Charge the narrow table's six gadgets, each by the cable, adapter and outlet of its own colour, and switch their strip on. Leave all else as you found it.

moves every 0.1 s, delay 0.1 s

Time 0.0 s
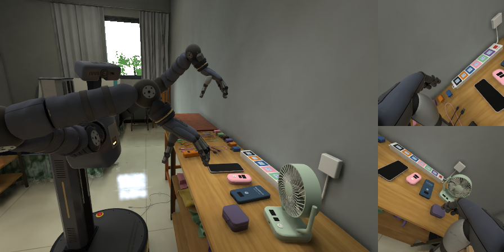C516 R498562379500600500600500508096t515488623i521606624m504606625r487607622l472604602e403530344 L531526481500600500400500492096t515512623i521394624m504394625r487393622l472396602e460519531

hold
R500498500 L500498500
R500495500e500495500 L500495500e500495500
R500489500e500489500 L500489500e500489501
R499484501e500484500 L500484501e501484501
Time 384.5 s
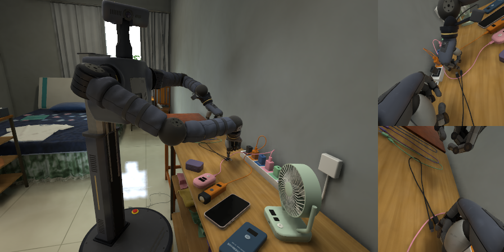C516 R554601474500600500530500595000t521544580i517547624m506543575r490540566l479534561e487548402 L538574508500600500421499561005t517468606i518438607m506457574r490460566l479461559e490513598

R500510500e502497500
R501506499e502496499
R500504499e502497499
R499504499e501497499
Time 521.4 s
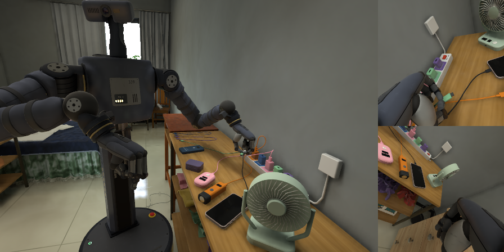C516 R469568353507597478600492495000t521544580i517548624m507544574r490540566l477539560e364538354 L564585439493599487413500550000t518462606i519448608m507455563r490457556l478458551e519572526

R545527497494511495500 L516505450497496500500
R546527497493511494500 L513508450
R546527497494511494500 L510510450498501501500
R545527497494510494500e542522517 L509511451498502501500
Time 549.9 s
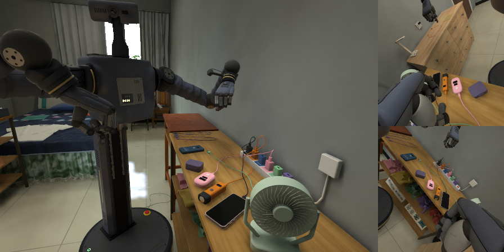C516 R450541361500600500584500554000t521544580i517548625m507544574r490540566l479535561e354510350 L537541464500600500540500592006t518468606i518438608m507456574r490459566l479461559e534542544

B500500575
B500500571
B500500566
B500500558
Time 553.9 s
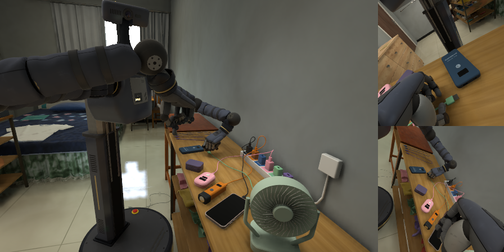C516 R491541382500600500557500582000t521544580i517548625m507544574r490540566l479535561e406510336 L534606494493599509592503538006t518468606i518438608m507456574r490459566l479461559e515550558

L500500500e511477503
Le510477502
Le510477500
Le509478499
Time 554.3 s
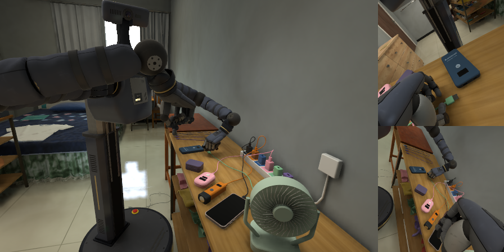C516 R491541382500600500557500582000t521544580i517548625m507544574r490540566l479535561e406510336 L534606494493599509592503538006t518468606i518438608m507456574r490459566l479461559e520540559

Le509478498
Le508477498
Le508478496
Le506482496
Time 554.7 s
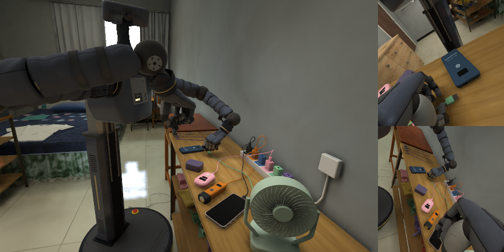C516 R491541382500600500557500582000t521544580i517548625m507544574r490540566l479535561e406510336 L534606495493599509592503538006t518468606i518438608m507456574r490459566l479461559e524531558

hold
hold
L500501500
L500506499500501500500
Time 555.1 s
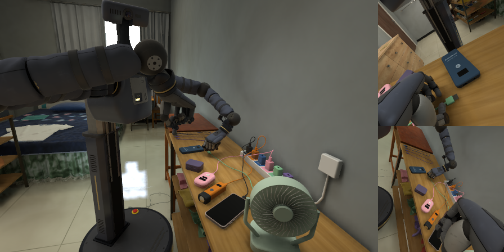C516 R491541382500600500557500582000t521544580i517548625m507544574r490540566l479535561e406510336 L534606495493599509592503538006t518468606i518438608m507456574r490459566l479461559e525526557

L500511499500502500500
L500512499
L500510499
L500506500
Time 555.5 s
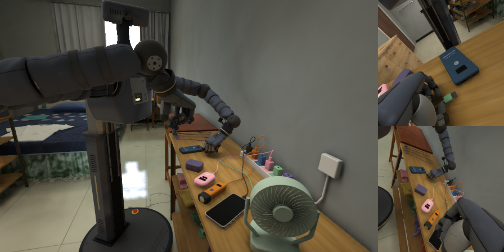C516 R491541382500600500557500582000t521544580i517548625m507544574r490540566l479535561e406510336 L534610494493599509593503537006t518468606i518438608m507456574r490459566l479461559e525529555

L500503500
hold
hold
Lt500496500i501504500
Li501505500
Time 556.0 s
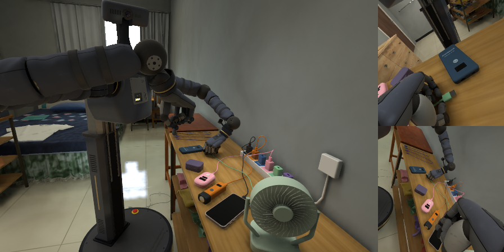C516 R491541382500600500557500582000t521544580i517548625m507544574r490540566l479535561e406510336 L534611494494599509593503537006t518468606i518438608m507456574r490459566l479461559e525529555

hold
Li500505500
Lt500498501i500505501
hold
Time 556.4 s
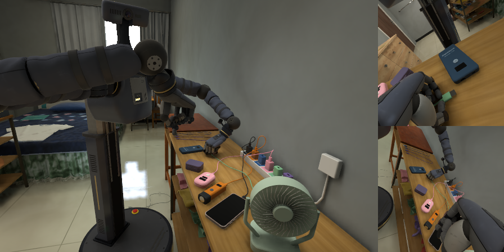C516 R491541382500600500557500582000t521544580i517548625m507544574r490540566l479535561e406510336 L534611494494599509593503537000t518464606i519444608m507456574r490459566l479461559e525529555

Lt500498501i501504500
L500502501t499500500
Lt500498498i501504497m500500499r500500499
Lt500497498i500504497m500500497r500500497l500500498
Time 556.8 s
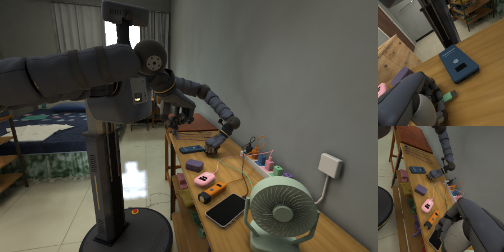C516 R491541382500600500557500582000t521544580i517548625m507544574r490540566l479535561e406510336 L534611494493599509593503537000t518463606i519447608m507456574r490459566l479461559e525529555

Li500504498
Lm500500497r500500497l501499498
Ll501499498
hold
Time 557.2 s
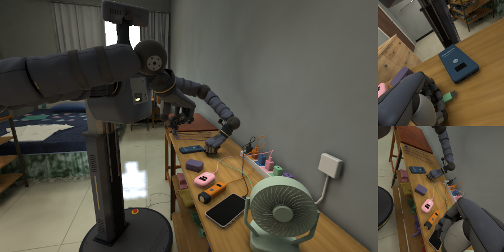C516 R491541382500600500557500582000t521544580i517548625m507544574r490540566l479535561e406510336 L534611494493599509593503537000t518463605i519448607m507456571r490459563l479461557e525529555

hold
hold
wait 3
L500498501
L500494501
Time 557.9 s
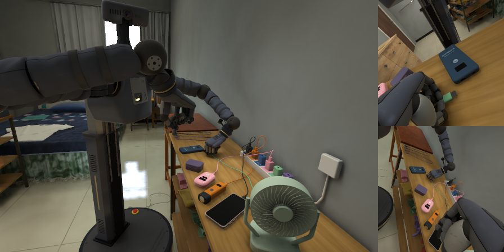C516 R491541382500600500557500582000t521544580i517548625m507544574r490540566l479535561e406510336 L534611494493599509593503537000t518463605i519448607m507456570r490459562l479460556e525529555

L500489500
L500484500
L500481500e501488504
L499480500
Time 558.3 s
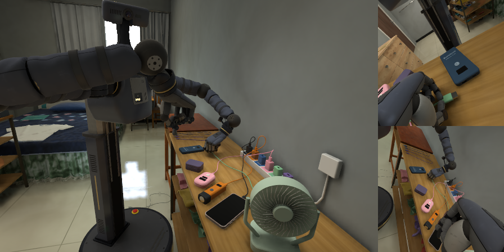C516 R491541382500600500557500582000t521544580i517548625m507544574r490540566l479535561e406510336 L534607494493599509593503537000t518463606i519448608m507456570r490459562l479460556e525528556

L500487500
L500495500
hold
hold
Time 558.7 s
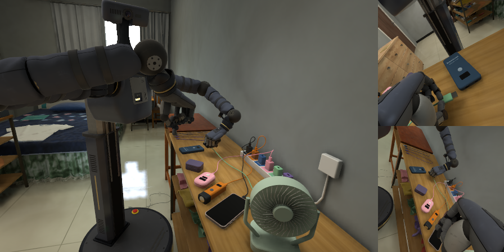C516 R491541382500600500557500582000t521544580i517548625m507544574r490540566l479535561e406509336 L534601494493599509593503537000t518463606i519448608m507456570r490459562l479460556e525524557

L503493495498495499500
L507485489496490498500
L509479486494487497500
L508479484494486496500
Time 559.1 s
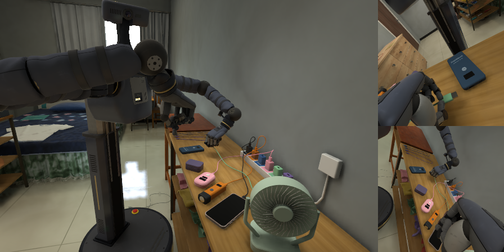C516 R491541382500600500557500582000t521544580i517548625m507544574r490540566l479535561e406509336 L536597491495600504589503545000t518463606i519448608m507456570r490459562l479460556e525523560

L509479484494486496500
L509479484494486496500
L510481483494486495500e497489509
L509484482494486494500e497491508
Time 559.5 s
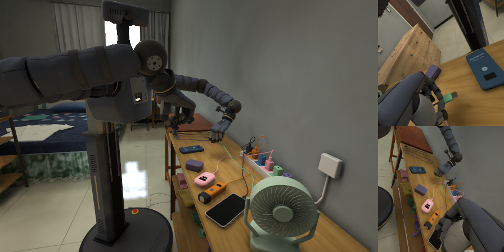C516 R491541382500600500557500582000t521544580i517548625m507544574r490540566l479535561e406510336 L540588484501600495578502563000t518463606i519448608m507456570r490459562l479460556e523519564

L510486482494487493500e497494507
L510488482494487492500
L510491481494487490500
L511492480494487489500
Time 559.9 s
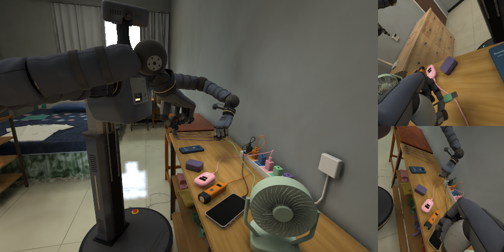C516 R491541382500600500557500582000t521544580i517548625m507544574r490540566l479535561e406510336 L544583477512599489566501575000t518463606i519448608m507456570r490459562l479460556e522517566

L511493480495487490500
L510494481495487490500
L510493480494488489500
L510493480494488489500
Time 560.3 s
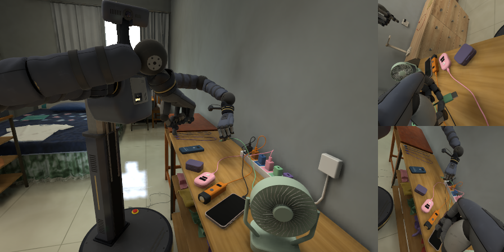C516 R491541382500600500557500582000t521544580i517548625m507544574r490540566l479535561e406510336 L550580468529595486550498587000t518463606i519448608m507456570r490459562l479460556e522516566

L510494480495487490500e505490492
L510493480495487490500
L511494479495488489500
L511495479495488489500
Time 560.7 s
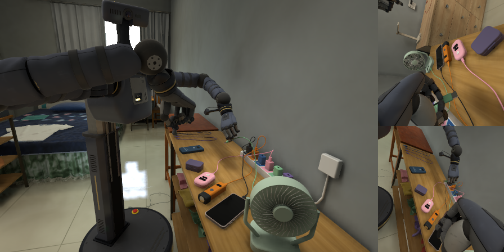C516 R491541382500600500557500582000t521544580i517548625m507544574r490540566l479535561e406510336 L556576458548587486530498595000t518463606i519448608m507456570r490459562l479460556e525513561

L513496479495488489500
L515498479496489489500
L517500479497490489500
L517501479498491489500
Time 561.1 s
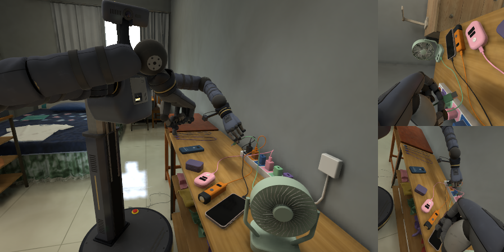C516 R491541382500600500557500582000t521544580i517548625m507544574r490540566l479535561e406510336 L562575449563577490514501599000t518463606i519448608m507456570r490459562l479460556e527521554

L517502479499491489500
L518504479500491489500
L518504479500492489500
L518504479499493489500e502514472
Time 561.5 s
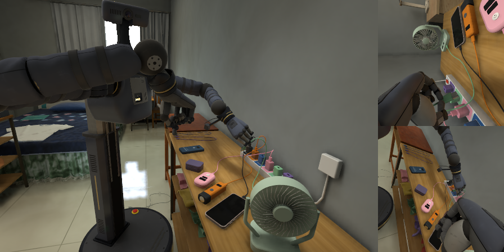C516 R491541382500600500557500582000t521544580i517548625m507544574r490540566l479535561e406510336 L570575440575567499501501600000t518463606i519448608m507456570r490459562l479460556e529530542

L518505480499493490500
L518504480500492490500
L517504479500492490500
L517504479500493489500
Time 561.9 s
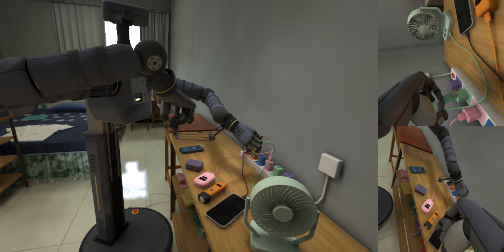C516 R491541382500600500557500582000t521544580i517548625m507544574r490540566l479535561e406509336 L577577433582557506492502600000t518463606i519448608m507456570r490459562l479460556e529534533

L516504481500493490500
L514503484499494492500
L508502491499497495500
L502501497500499498500
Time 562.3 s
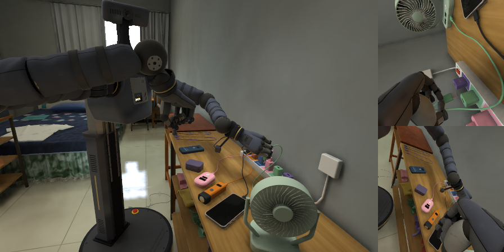C516 R491541382500600500557500582000t521544580i517548625m507544574r490540566l479535561e406509336 L585578425588545515481504598000t518463606i519448608m507456570r490459562l479460556e528540520

hold
L500500501
hold
hold
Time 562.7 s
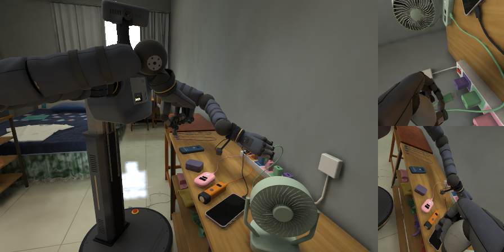C516 R491541382500600500557500582000t521544580i517548625m507544574r490540566l479535561e406509336 L585578425589543516481504598000t518463606i519448608m507456570r490459562l479460556e527540518

hold
L501499501
hold
hold
hold
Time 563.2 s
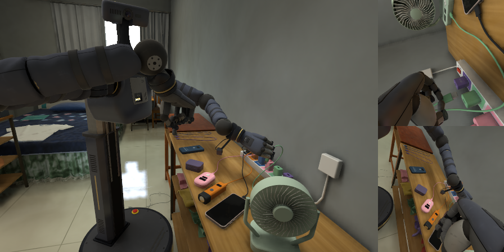C516 R491541382500600500557500582000t521544580i517548625m507544574r490540566l479535561e406509336 L586578425589543516481504598000t518463606i519448608m507456570r490459562l479460556e527540519

R507504502503505500500 L509501502
R514509504505511499500 L517502503
R519513505507515499500 L521502504
R521515505508517499500 L521502504
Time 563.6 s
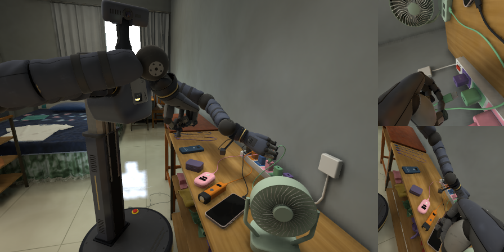C516 R496544383501600506568495573000t521544580i517548625m507544574r490540566l479535561e407510336 L591579426589543516481504598000t518463606i519448608m507456570r490459562l479460556e527540518

R521515505509517500500 L520501504
R521515505509517500500 L518501504e502495497
R522514505509517501500 L516501503
R521515505509517501500 L513501503
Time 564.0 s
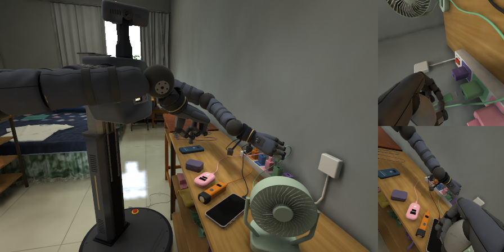C516 R505551386503598519584487553000t521544580i517548625m507544574r490540566l479535561e410512336 L599579427589543516481504598000t518463606i519448608m507456570r490459562l479460556e528538517

R521515506509517502500 L507500502
R521515506509517502500
R521514505509517503500
R521515505509517503500
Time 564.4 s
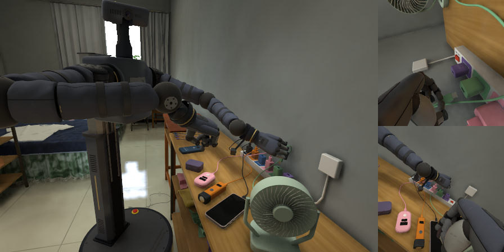C516 R513556389505595530594485531000t521544580i517548625m507544574r490540566l479535561e414515336 L601579428589543516481504598000t518463606i519448608m507456570r490459562l479460556e528538517

R522515505509516504500
R522515505509516505500
R522515505509516505500
R521515506509516505500
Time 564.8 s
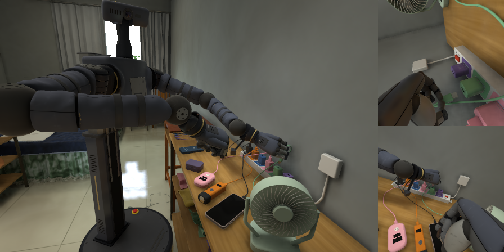C516 R524564392508590542599490503000t521544580i517548625m507544574r490540566l479535561e423519336 L601579428589543516481504598000t518463606i519448608m507456570r490459562l479460556e528538517

R521515506510516506500e520507503 L500500500
R521515506510516507500e522506504
R522515505510515507500
R521516505510515507500
